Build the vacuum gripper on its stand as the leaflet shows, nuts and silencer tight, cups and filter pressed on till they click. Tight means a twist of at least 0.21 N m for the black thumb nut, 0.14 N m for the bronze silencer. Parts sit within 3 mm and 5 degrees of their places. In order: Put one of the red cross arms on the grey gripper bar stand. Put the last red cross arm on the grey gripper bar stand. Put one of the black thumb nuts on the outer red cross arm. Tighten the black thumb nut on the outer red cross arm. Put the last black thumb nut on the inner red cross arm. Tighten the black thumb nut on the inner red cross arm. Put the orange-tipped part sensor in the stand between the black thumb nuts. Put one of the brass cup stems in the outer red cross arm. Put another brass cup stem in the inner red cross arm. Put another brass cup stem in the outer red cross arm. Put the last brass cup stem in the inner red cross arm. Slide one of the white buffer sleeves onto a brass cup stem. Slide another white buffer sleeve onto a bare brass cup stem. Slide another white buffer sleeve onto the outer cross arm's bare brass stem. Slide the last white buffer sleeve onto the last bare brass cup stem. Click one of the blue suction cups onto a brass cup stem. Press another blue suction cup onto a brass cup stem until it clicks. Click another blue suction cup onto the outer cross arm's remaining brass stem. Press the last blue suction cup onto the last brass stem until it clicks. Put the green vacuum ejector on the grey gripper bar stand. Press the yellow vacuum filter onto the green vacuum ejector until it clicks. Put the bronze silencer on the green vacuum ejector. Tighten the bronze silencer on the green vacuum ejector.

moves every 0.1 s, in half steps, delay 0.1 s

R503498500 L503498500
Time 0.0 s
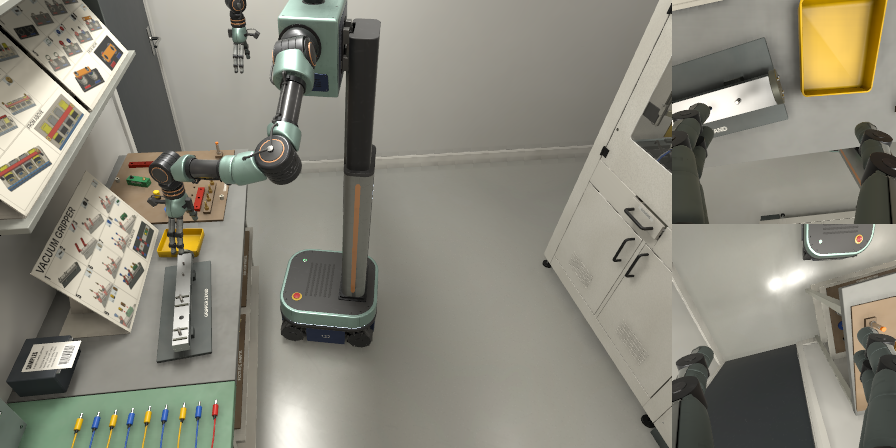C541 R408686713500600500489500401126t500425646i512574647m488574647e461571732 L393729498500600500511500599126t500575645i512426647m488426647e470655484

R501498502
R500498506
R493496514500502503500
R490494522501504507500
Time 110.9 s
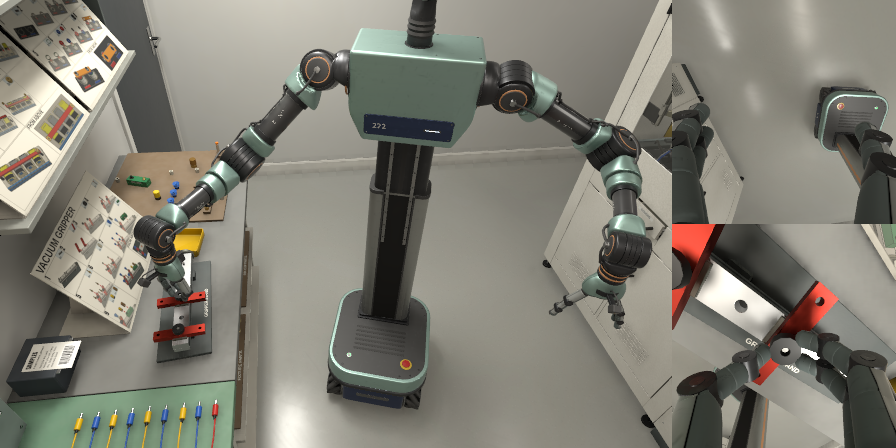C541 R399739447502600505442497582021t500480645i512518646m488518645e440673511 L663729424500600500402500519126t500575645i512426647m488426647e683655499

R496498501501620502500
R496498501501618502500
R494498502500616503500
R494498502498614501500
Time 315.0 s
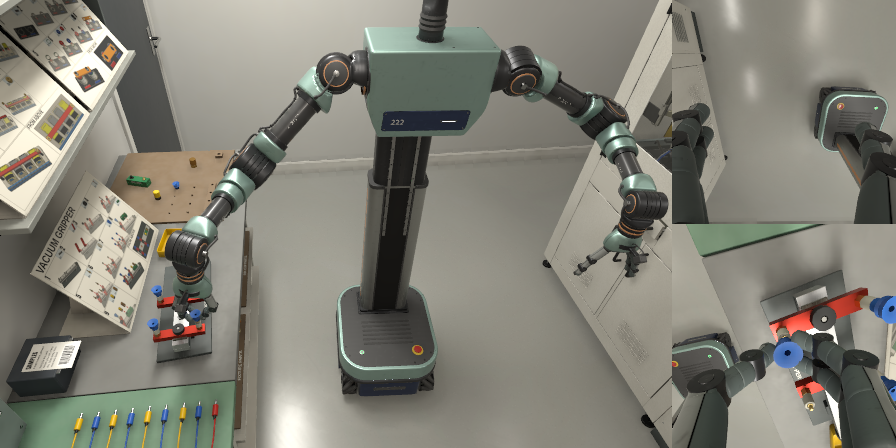C541 R418729423488599501401488508012t500485646i512515647m488515646e450669499 L692729463500600500400500495126t500575645i512426647m488426647e694654541

hold
hold
hold
R501502502
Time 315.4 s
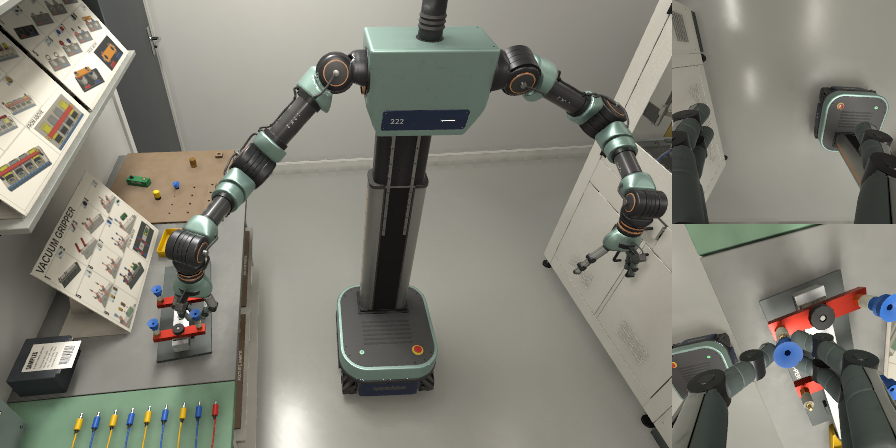C541 R418729424488599501401488508012t500485646i512515647m488515646e450669499 L692729463500600500400500495126t500575645i512426647m488426647e694655541

R500502503
R500502503
R500502503
R500504503
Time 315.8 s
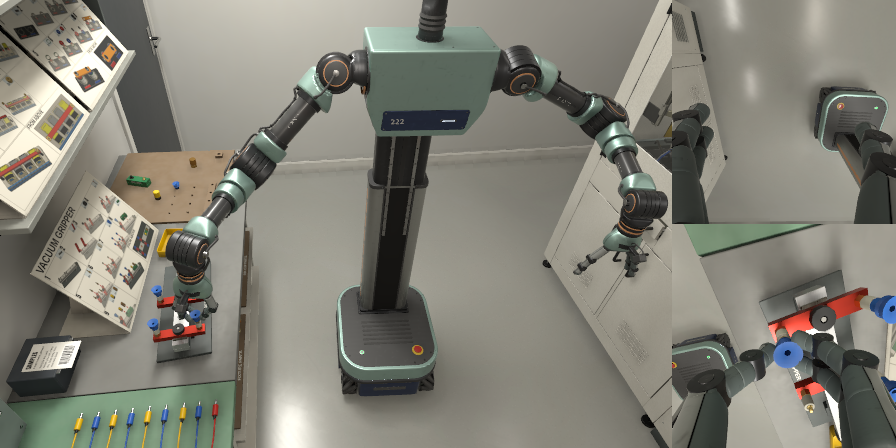C541 R418730424488599501401488508012t500485646i512515647m488515646e450670499 L692729463500600500400500495126t500575645i512426647m488426647e694655541

R500504503
R500506503
R500508503
R498506501
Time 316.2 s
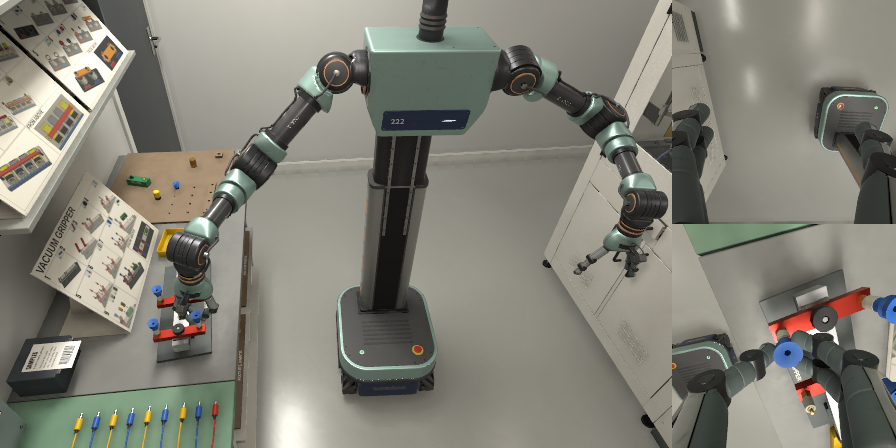C541 R418732424488599501401488508012t500485646i512515647m488515646e451670499 L692729463500600500400500495126t500575645i512426647m488426647e694655541

R500504503
R500506503
R500506503
hold
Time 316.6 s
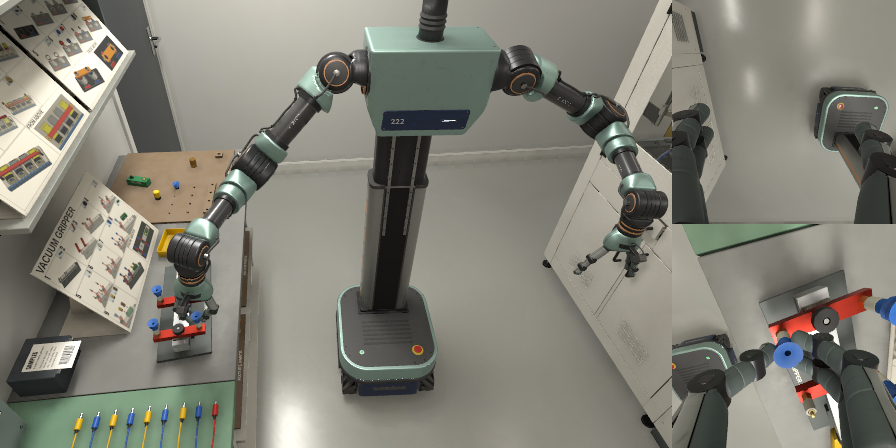C541 R418732423488599501401488508012t500486646i512515647m488515646e451670498 L693729463500600500400500495126t500575645i512426647m488426647e694655541

hold
R498500501
hold
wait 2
R500498503
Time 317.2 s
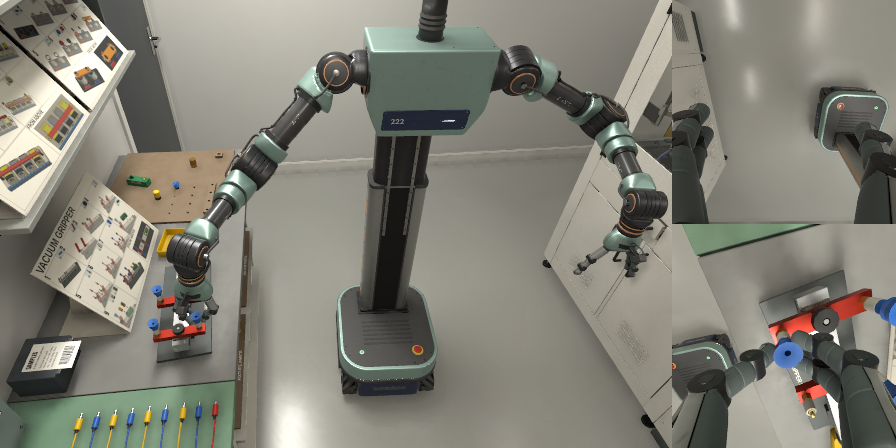C541 R418732423488599501401488508012t500486646i512515647m488515646e451670498 L692729463500600500400500495126t500575645i512426647m488426647e694655541

hold
hold
hold
Rt500509496i500490496
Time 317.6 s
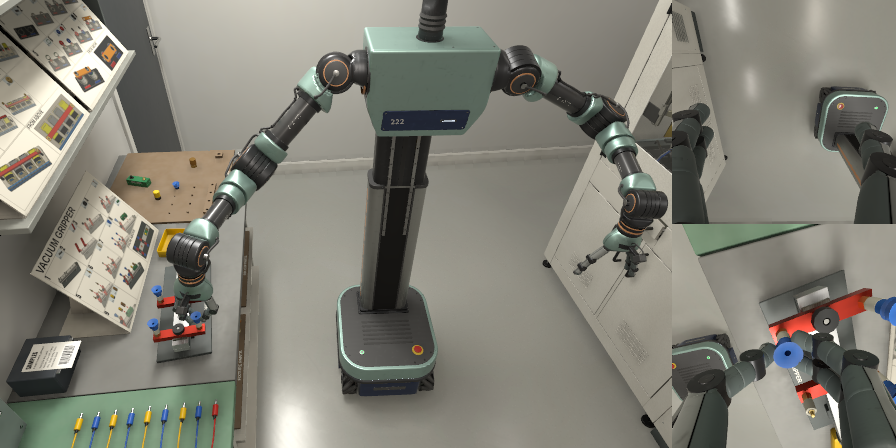C541 R418732423488599501401488508012t500486646i512515647m488515646e451670498 L692729463500600500400500495126t500575645i512426647m488426647e694655541

Rt500504499i500495499m500497499
Rt500499500i500501500m500501500
Rt500499500i500502500m500502500
Rt500497500i500503500m500503500
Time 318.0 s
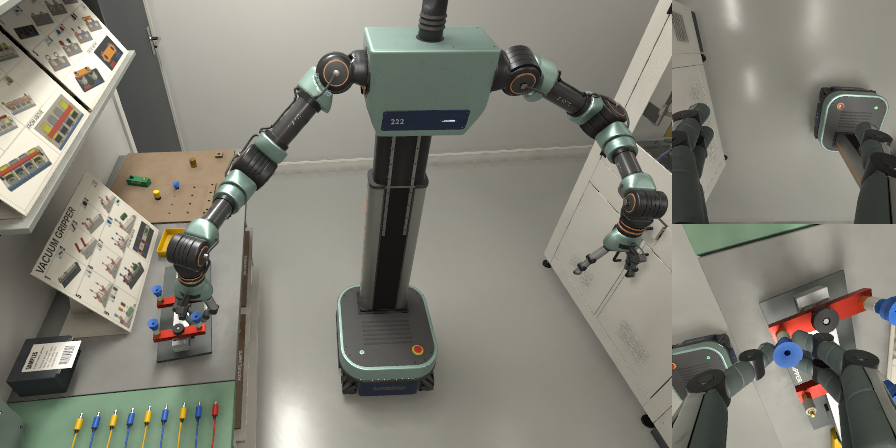C541 R418732423488599501401488508015t500484646i512516648m488516647e451670498 L692729463500600500400500495126t500575645i512426647m488426647e694655541

Rt500497500i500504500m500504500
Rt500491500i500509500m500509500
Ri500508499m500507500
Ri500505499m500504500
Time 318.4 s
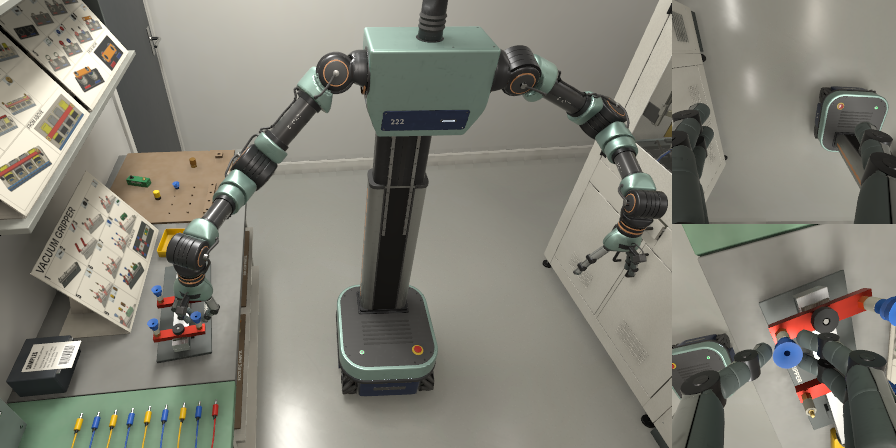C541 R418732423488599501401488508029t500477646i512523647m488523647e451670498 L692729463500600500400500495126t500575645i512426647m488426647e694655541

Rt500498499m500501500
hold
R502484506t500499500i500501500m500501500
R503460513500502497500t500499500
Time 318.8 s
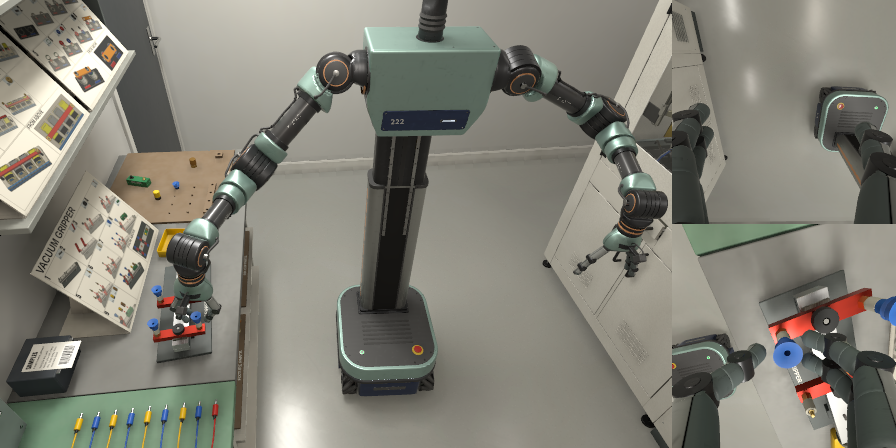C541 R419730424488599501401488508033t500475645i512525647m488524647e450670499 L692729463500600500400500495126t500575645i512426647m488426647e694655541

R509458532500506494500
R514476554498510491500
R515492551499508493500
R508498528
